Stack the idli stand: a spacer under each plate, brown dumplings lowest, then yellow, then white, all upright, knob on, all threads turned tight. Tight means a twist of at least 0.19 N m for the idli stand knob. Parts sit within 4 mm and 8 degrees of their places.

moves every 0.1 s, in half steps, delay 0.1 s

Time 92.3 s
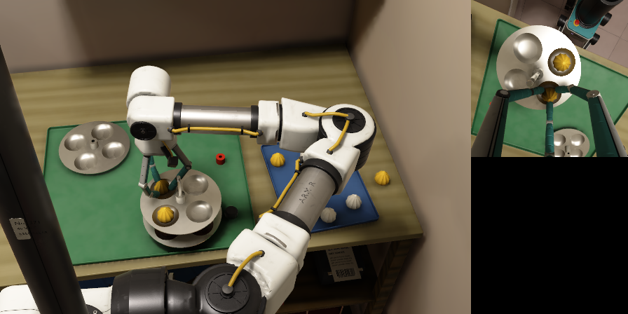C550 R460769454499600500400499499029t500480699i517510699m481511699e548699427

R499498498t500500501i501500500m501500500
R500498500t500499500m500501500
Rt500498500i502501500m499501500
R500488500500502500500t500498500i502501501m498501500
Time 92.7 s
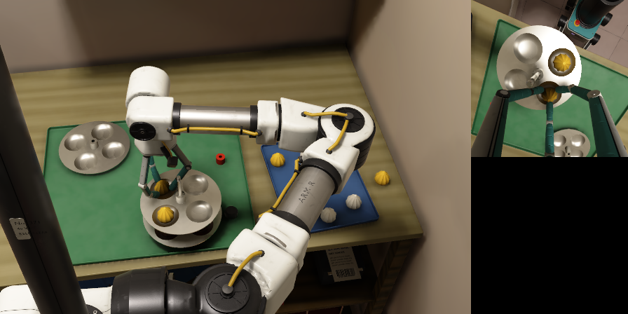C550 R460769454500600500400500499030t500479700i518511699m480512699e547699427

R500468498500506500500t500497500i503501500m497501500e505480497
R510440502500512498500t500494500i505502500m495502500e512468493
R527418509502518499500t500494500i505503500e520454485
R552416522503522497500i503502500m498501500
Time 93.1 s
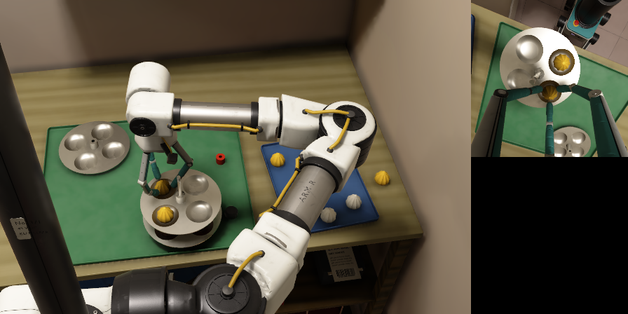C550 R460767454500600500400500501036t500476700i521512700m478513699e548697427

R582438535503524497500
R606470545503524497500
R619502551501522496500
R625524550501520496500
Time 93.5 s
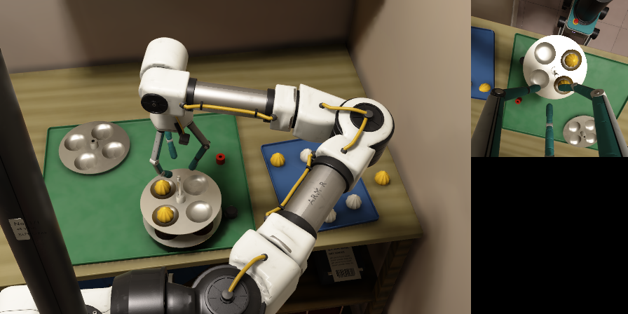C550 R472755459502600502401501515045t500471700i525514699m475514699e554691422

R628536547501518496500
R629540543503516497500e565522440
R631538537503516497500e561520439
R633536530503516497500e557518438
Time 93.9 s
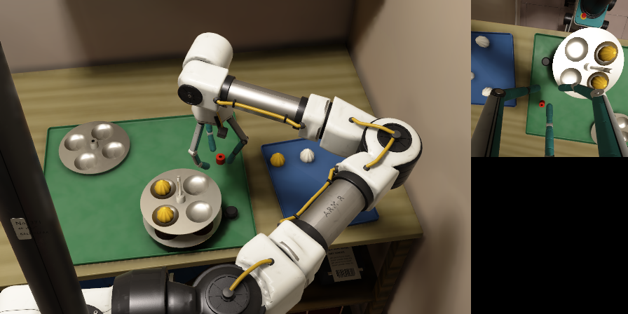C550 R493760468503600502403502525045t500471700i525514699m475514699e565695414

R634532524502516499500e556516434
R636528518502516499500
R639524513503516497500
R640524509503516497500
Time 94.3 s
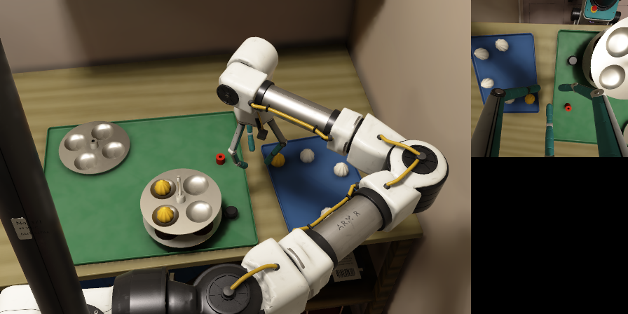C550 R512765472504600502406503533045t500471700i525514699m475514699e574698403

R641520507503516497500
R639520504503516497500
R640520502501514496500
R639520504501514496500
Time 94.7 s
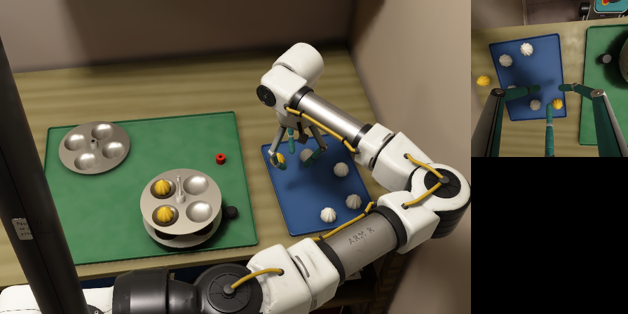C550 R535769474505600503409503541045t500471700i525514699m475514699e581700393

R639522504500512498500
R639524506502512499500e517502465
R640526509502510499500e513500472
R637528512503510497500
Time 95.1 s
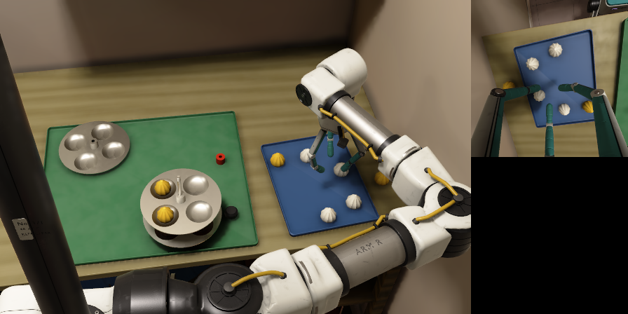C550 R561774475506600503413504549045t500471700i525514699m475514699e585701385

R634530515503510497500
R618528513503510497500
R596524510501510496500
R564516506500510498500
